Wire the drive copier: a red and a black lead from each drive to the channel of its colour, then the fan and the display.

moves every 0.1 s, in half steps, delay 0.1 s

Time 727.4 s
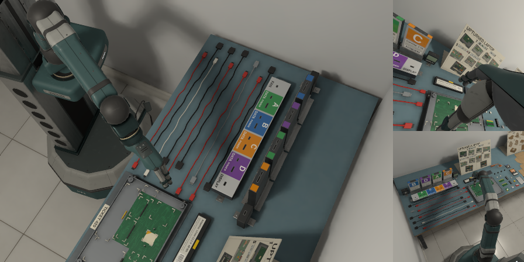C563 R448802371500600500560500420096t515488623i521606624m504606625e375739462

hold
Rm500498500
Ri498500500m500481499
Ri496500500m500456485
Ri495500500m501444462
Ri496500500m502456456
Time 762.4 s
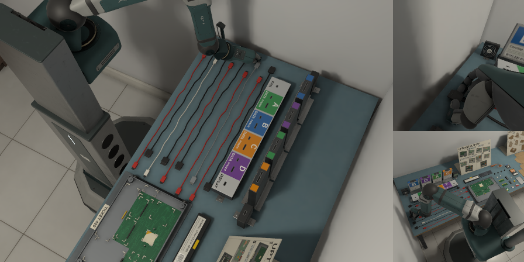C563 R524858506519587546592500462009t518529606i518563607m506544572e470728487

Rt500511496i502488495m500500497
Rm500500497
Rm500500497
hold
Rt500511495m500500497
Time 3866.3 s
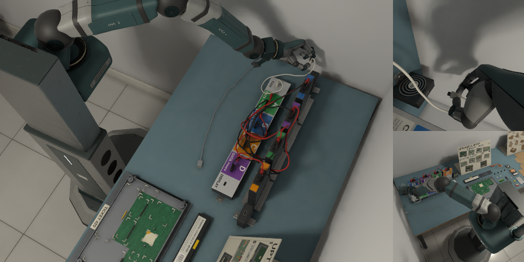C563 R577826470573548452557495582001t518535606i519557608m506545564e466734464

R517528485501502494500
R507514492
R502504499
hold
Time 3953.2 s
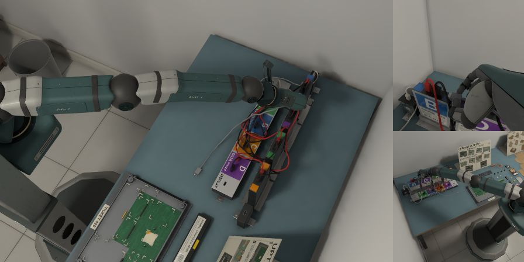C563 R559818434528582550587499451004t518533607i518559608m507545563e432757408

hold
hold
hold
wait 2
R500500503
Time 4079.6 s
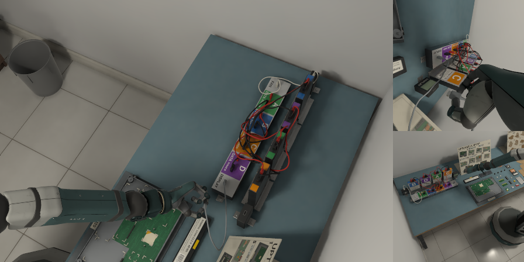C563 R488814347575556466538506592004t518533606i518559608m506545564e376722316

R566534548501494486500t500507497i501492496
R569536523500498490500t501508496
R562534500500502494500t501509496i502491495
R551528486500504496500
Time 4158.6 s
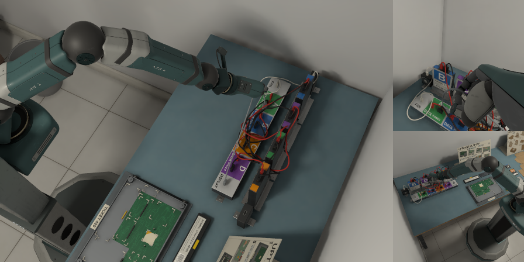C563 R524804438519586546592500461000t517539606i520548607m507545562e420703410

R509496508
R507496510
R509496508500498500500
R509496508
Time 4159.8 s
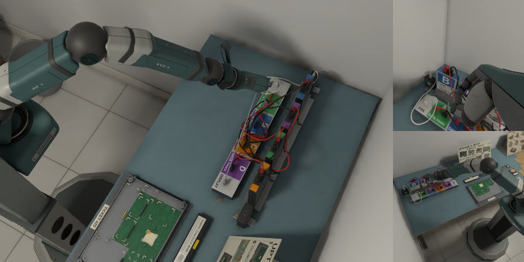C563 R527803441519586547592501462000t517539606i520548607m507545562e421705411

hold
hold
hold
hold
hold
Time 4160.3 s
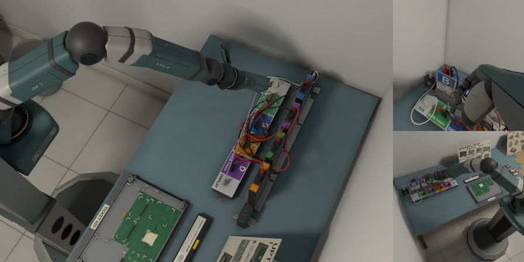C563 R527803441519586547592501462000t517539606i520548607m507545562e421705411

hold
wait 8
R500496493
R496496488497500500500
R495496486
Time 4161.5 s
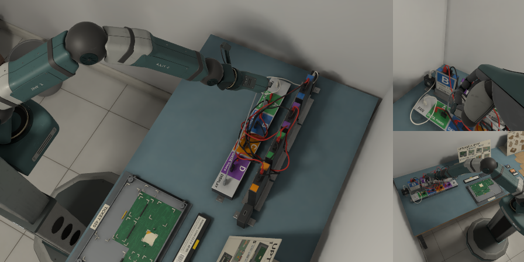C563 R527803440519587546592500462000t517539606i520548607m507545562e421704411

R495498486
R496500491
hold
hold
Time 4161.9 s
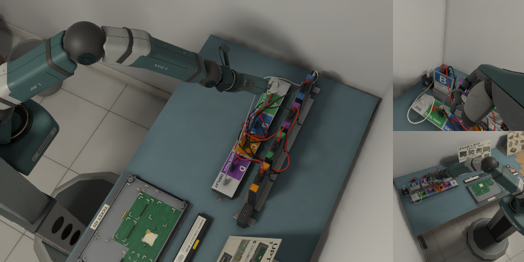C563 R526802439519587546592500462000t517539606i520548607m507545562e420703410

hold
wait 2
R500496497
R498492494
R497490492500502500500
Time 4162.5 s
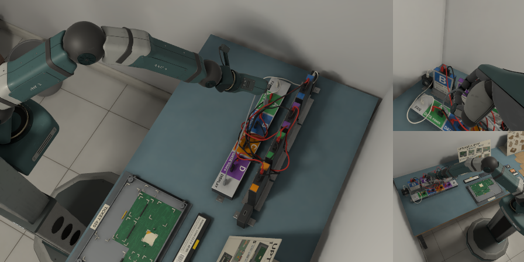C563 R526802438519587545592500462000t517539606i520548607m507545562e420703410

R498490494
R498490494
R498490494
R498488494502502499500
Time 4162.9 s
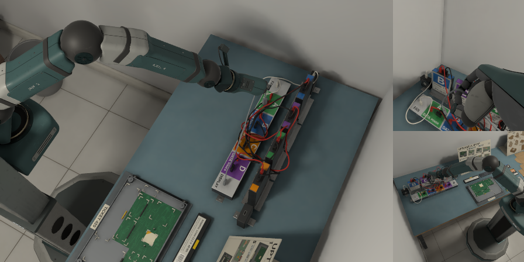C563 R525800437520587545592500461000t517539606i520548607m507545562e419701409

R497490492
R497490492
R498490494
R498490494500500500500
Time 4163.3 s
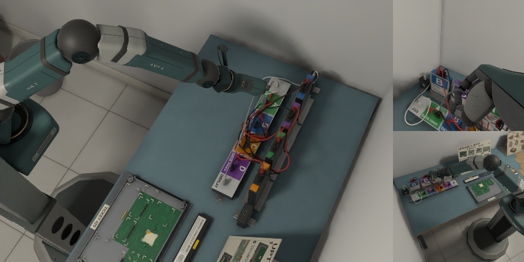C563 R525798435521587546592499460000t517539606i520548607m507545562e418699408

R498490494
R498490494500502500500
R497490492
R497490492
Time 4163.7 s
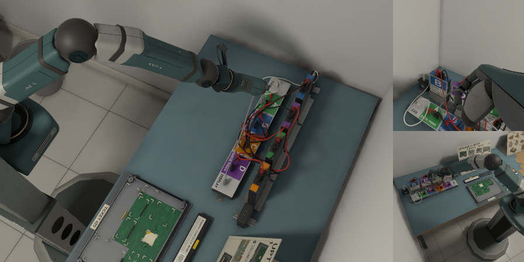C563 R524796434521586546591499459000t517539606i520548607m507545562e417698408

R496490495
R493492498
R490492497
R490494497
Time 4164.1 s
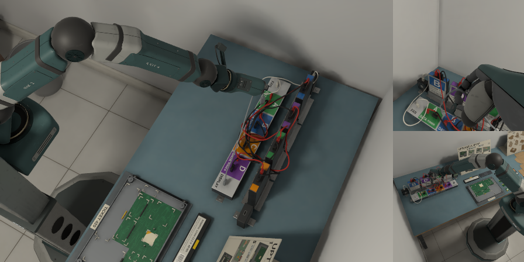C563 R523794433521587545591499459000t517539606i520548607m507545562e416696407

R490494497
R490492497
R490492497
R490492497
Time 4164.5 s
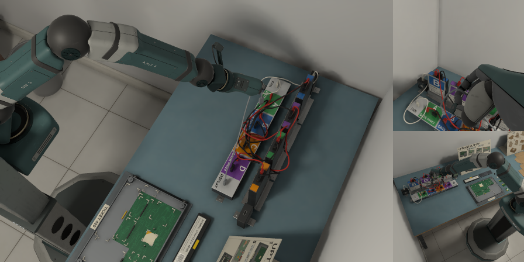C563 R521792432521587545591499459000t517539606i520548607m507545562e414694407

R493492498
R492494496501502502500
R490494497
R490492497500500500500
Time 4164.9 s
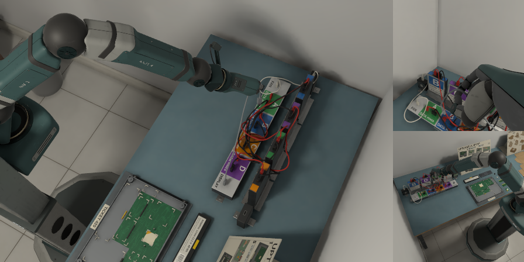C563 R519791432521586546591500458000t517539606i520548607m507545562e413692406

R492492499
R492494499
R490498503
R488500504
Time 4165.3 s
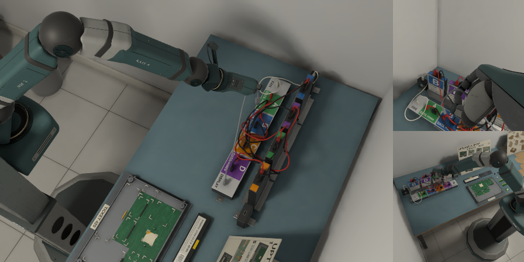C563 R517790431521586546591500458000t517539606i520548607m507545562e412690406

R489502506
R489502506500498500500
R491500504
R491500504
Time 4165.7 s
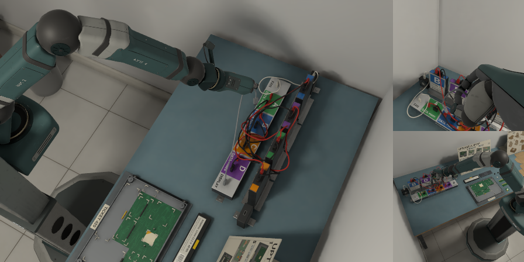C563 R515790432521586546591500459000t517539606i520548607m507545562e411689407

R489500506
R489502506500498500500
R489502506
R489502506
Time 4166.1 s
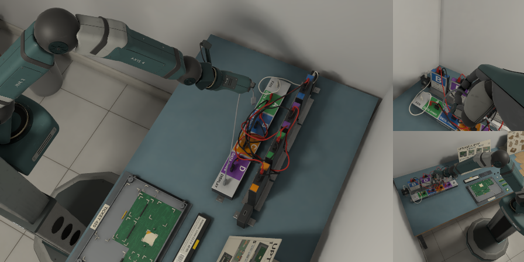C563 R513790434520586546592500460000t517539606i520548607m507545562e410688407

R489500506
R489500506500498500500
R489500506
R489502506
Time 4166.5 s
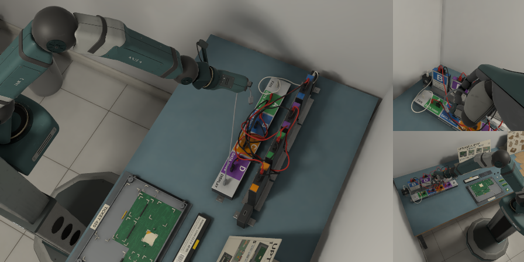C563 R511791435520586546592499461000t517539606i520548607m507545562e409687407

R489502506
hold
hold
hold
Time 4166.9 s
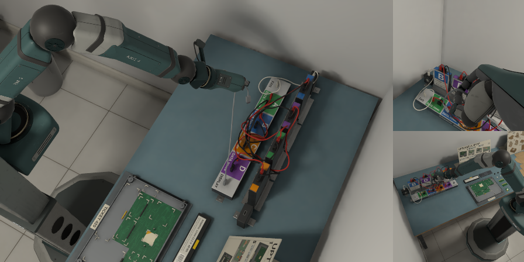C563 R509791435520586546592500461000t517539606i520548607m507545562e408686408

hold
hold
hold
hold
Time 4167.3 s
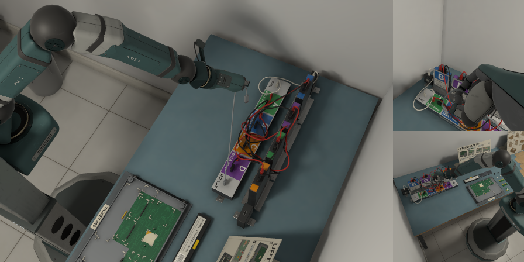C563 R509791435520586546592500461000t517539606i520548607m507545562e408686408

hold
hold
hold
hold
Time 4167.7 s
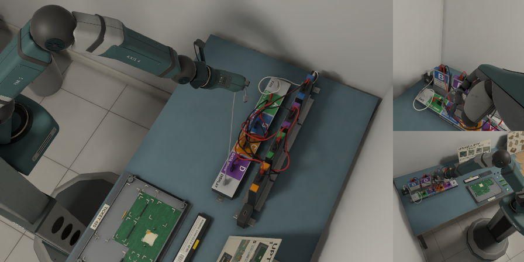C563 R509791435520586546592500461000t517539606i520548607m507545562e408686408

hold
R490504507500498500500
R481510511
R475514513500496500500
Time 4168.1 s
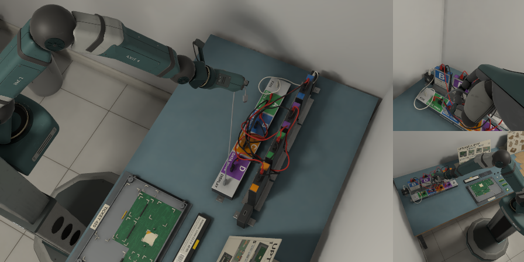C563 R507792437519586546592500462000t517539606i520548607m507545562e408686408

R472516513
R469518515500496500500
R468520517500496500500
R464526519500496500500
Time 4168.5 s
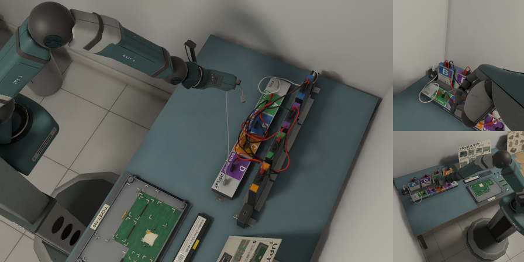C563 R501796439518586547593499464000t517539606i520548607m507545562e407686410

R458534521500494500500
R451546521498494501500
R444556522500494500500
R448558517500494500500
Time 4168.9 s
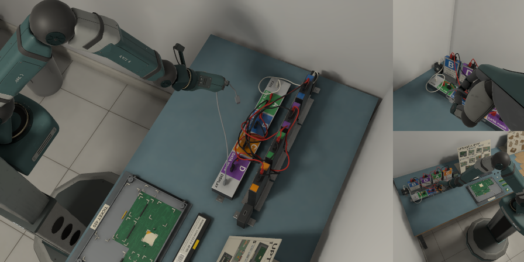C563 R491805444516586548595500468000t517539606i520548607m507545562e408687412

R455554506
R463550497
R466546491
R469542485500502500500
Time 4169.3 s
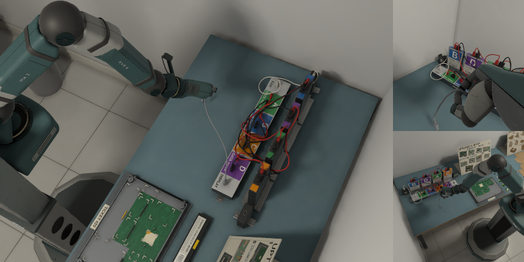C563 R482816443515587548595500470000t517539606i520548607m507545562e411692414

R473540480
R475540476500504500500
R475538476
R476536478500504500500
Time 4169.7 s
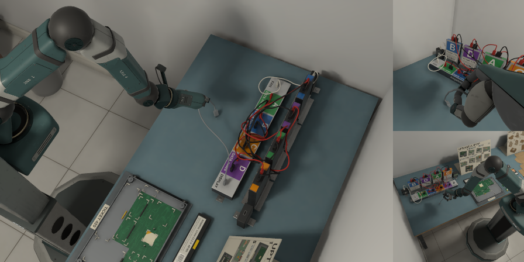C563 R477824439517586547595499468000t517539606i520548607m507545562e415696414

R478536477
R479534478500504500500
R479534478
R480534480500504500500
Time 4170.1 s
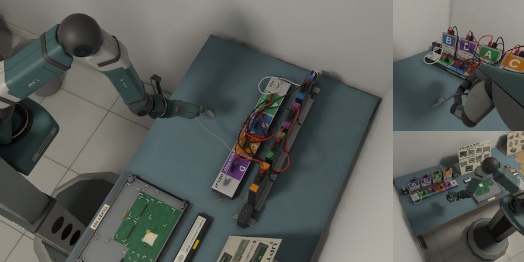C563 R472832434518586547594499466000t517539606i520548607m507545562e419702413

R480534480
R480532480500504500500
R481532481
R481532481500504500500
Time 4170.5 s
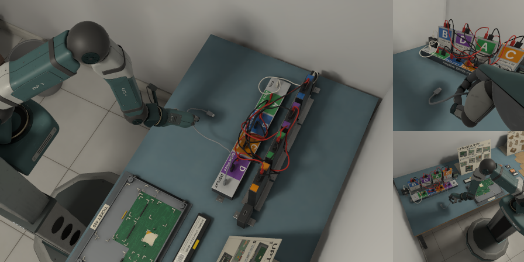C563 R468839430519586547593499463000t517539606i520548607m507545562e422708412

R481530481
R482528483500504500500
R481528484
R481526484
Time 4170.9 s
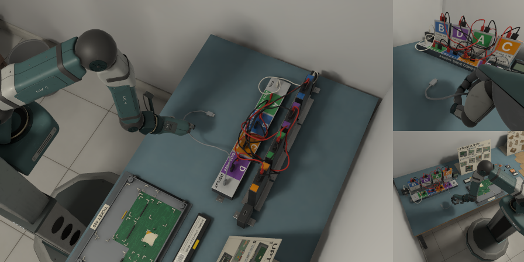C563 R464845427520586546592499461000t517539606i520548607m507545562e425714411

R481524481500504500500
R481524481
R481524484500504500500
R482522483
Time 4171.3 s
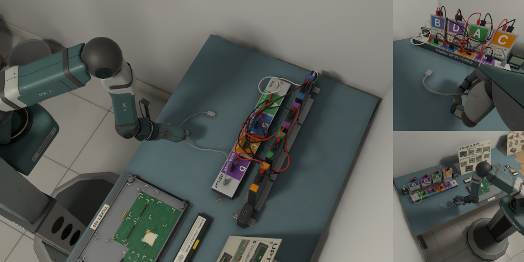C563 R460850423521586546591499459000t517539606i520548607m507545562e427719409

R481520481498504501500
R482518483
R482518483500504500500
R482516483500504500500
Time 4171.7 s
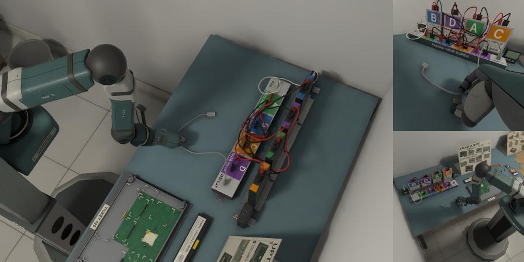C563 R456855420522587545590500457000t517539606i520548607m507545562e429723407

R484516485500504500500
R490508490t501503498i500499497m500500503
Rt500493500i498512500m500499506
R500500500t500487501i497521501m500499510
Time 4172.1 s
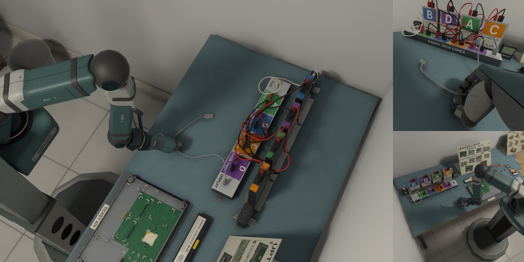C563 R454857417523586545589500455000t517539605i519551606m507544565e429726406

Rt500487500i498520501
Rt500489502i498512501m499501504
Rt500494500m499500503
hold
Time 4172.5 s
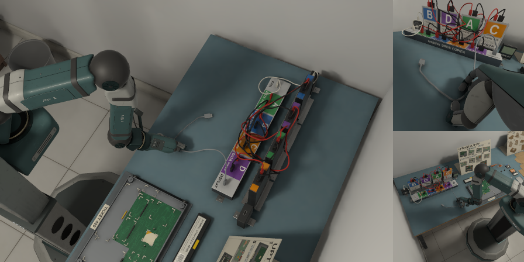C563 R454857417523586545589500455017t517524607i517570608m506544572e429726406

hold
hold
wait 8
R499488498
R499476498
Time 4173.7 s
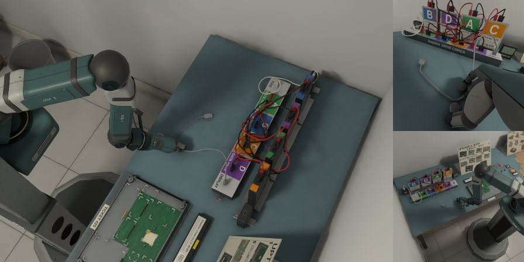C563 R454856417523587545589500455018t517523606i517570608m506543574e429725406

R502464499
R510456503
R523448511501498502500
R537442520501496502500
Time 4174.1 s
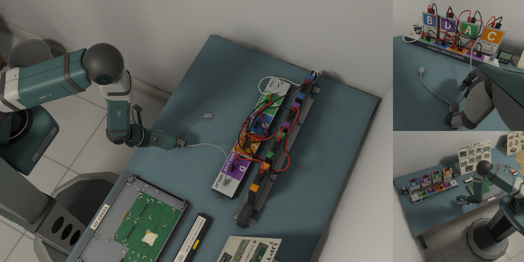C563 R456847418522587545590500455018t517523606i517570608m506544574e426715406

R547436530500494500500
R553436535500494500500
R561442539500494500500
R568450542500494500500
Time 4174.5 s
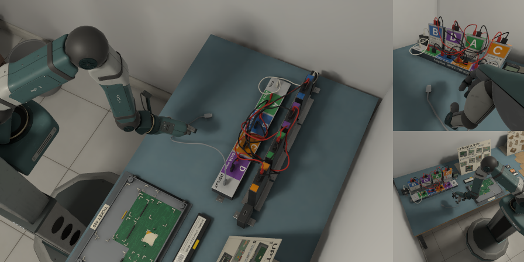C563 R467834425520587546591500459018t517523606i517570608m506544574e420702408

R573462545500494500500
R572472544500494500500
R546484528
R516494508
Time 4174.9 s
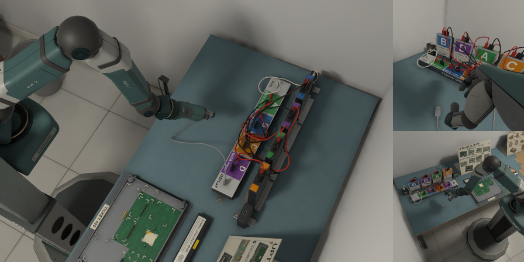C563 R481828433518587547593501463018t517523606i517570608m506544574e418699411

hold
hold
R487510465500506500500t500504500i500497500
R475518429502514499500t500502500i500497499
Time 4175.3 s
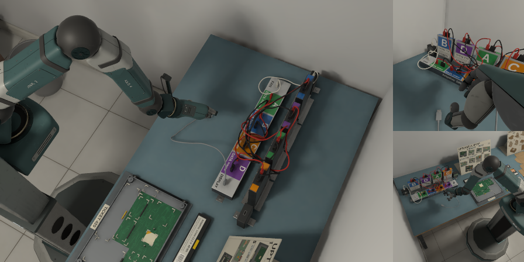C563 R480828431519587546592500461018t517524606i517570608m506544574e418700410

R464520412502518499500t500504500i500497500
R460520413502520499500i500497499
R457518415502520499500i500499500
R455516416502520499500t500501499i500497499m500500499
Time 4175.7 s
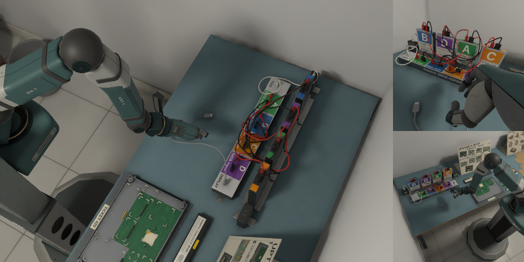C563 R472832413526586544586500449012t517527606i517567607m506543574e420701401

R451514417500520500500t500499500i500499500m501500500
R446512420501520502500t500499500i500500501
R441510424503522500500i500501501m500500501
R438508426502522499500i500501500
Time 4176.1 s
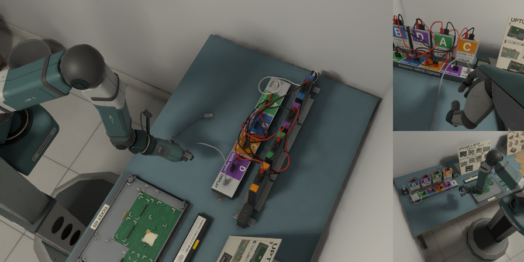C563 R461835396533585541577501436013t517527606i517566608m507543574e421703390

R435504429502522499500
R436502438500520500500
R459500461500512500500
hold
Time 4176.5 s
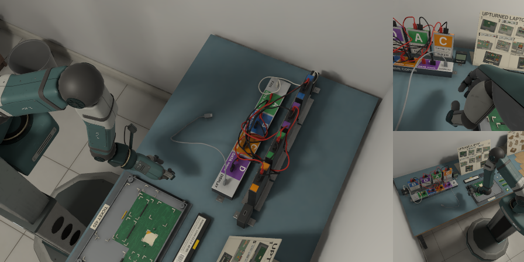C563 R449835384539584537568501427013t517527606i517567608m506543574e421705381

hold
hold
R499500498
hold
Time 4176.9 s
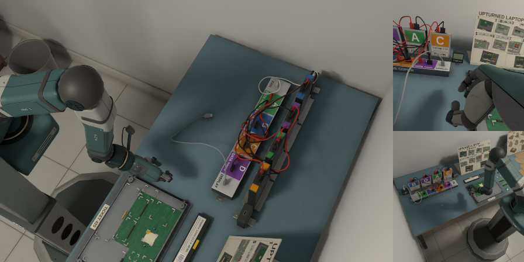C563 R449835383539585537568501427013t517527606i517567608m506543574e421705380

R499500498
R499500498500500500500
hold
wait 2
B502500500
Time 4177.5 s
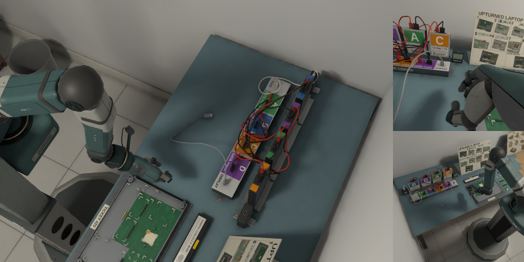C563 R449835383539585537568501426013t517527606i517567608m506543574e421705380

B508500499
B517500498
B526500496
B535500493
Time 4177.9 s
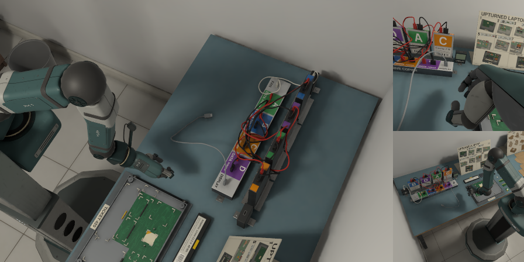C563 R452835390539585537568501427013t517527606i517567608m506543574e424705387

B543499491
B550499491
B556499492
B562499493
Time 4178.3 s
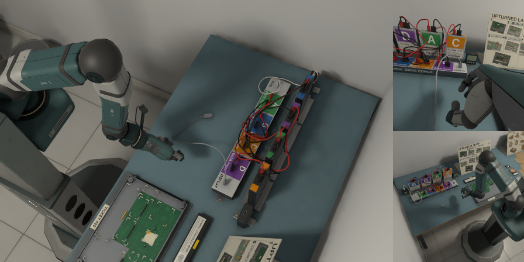C563 R461835406539585536567501426013t517527606i517567608m506543574e433705404

B566499493
B569499494
B571499494
B571499494
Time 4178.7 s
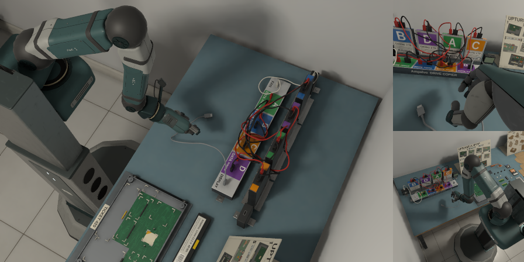C563 R475835430540585535566501425013t517527606i517567608m506543574e447705428

B570499495
B569499495
B566499496
B562499497
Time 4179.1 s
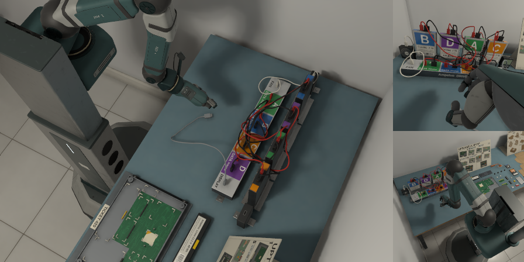C563 R489835454540585535564501423013t517527606i517567608m506543574e461705452

B556499498
B550499498
B543499498
B535499499
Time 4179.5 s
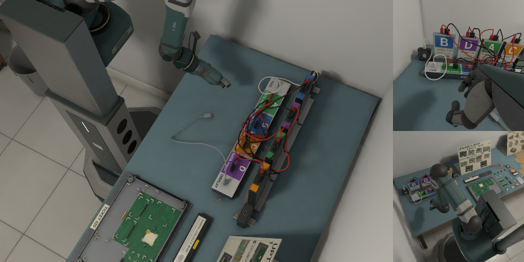C563 R500835472541585534563501423013t517527606i517567608m506543574e472705470

B527499500
B518499501
B508499501
hold
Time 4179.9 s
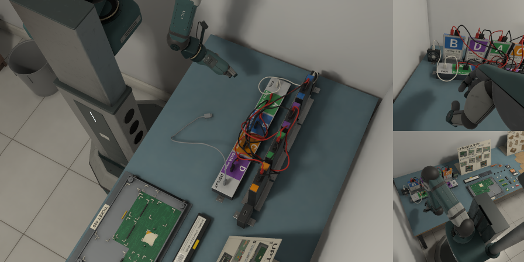C563 R504835479541585534563501423013t517527606i517567608m506543574e476705477

hold
hold
hold
R482512463500512500500 B500500500
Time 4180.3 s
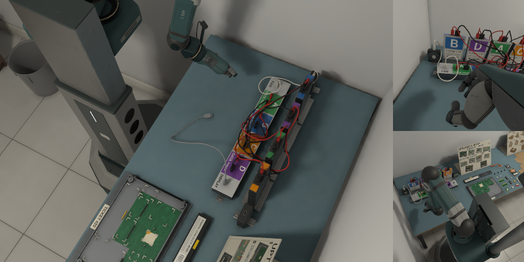C563 R504835479541585534563501423013t517527606i517567608m506543574e476705477

R463524421500524500500
R452528408500528500500
R449528410499530498500
R441528414499530498500
